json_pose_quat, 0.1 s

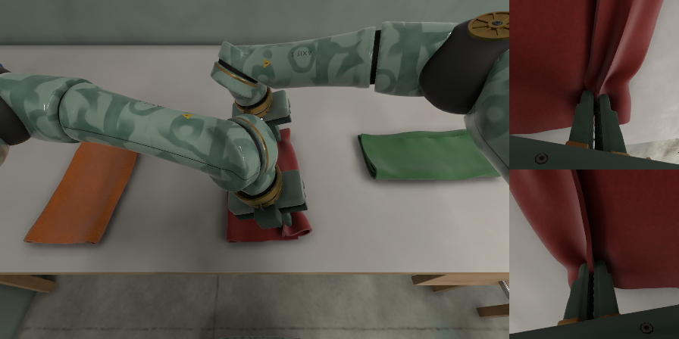R 585 -48 824, 18 -35 -92, 7 94 -34, 3. L 375 -54 823, 1 -35 -94, 0 -94 35, 4. Base. Head 0 54. Camera 200 0 1226, 58 0 -81, 0 -100 0
{"right": {"position": [0.585, -0.048, 0.824], "rotation": [0.096, 0.018, 0.980, -0.175], "gripper": 0.003}, "left": {"position": [0.375, -0.054, 0.823], "rotation": [0.178, 0.984, 0.000, 0.004], "gripper": 0.004}, "base": [0.000, 0.000, 0.000], "head": [-0.001, 0.948]}

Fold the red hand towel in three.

{"right": {"position": [0.585, -0.040, 0.822], "rotation": [0.095, 0.016, 0.980, -0.172], "gripper": 0.001}, "left": {"position": [0.376, -0.048, 0.822], "rotation": [0.177, 0.984, 0.000, 0.003], "gripper": 0.002}, "head": [-0.001, 0.950]}
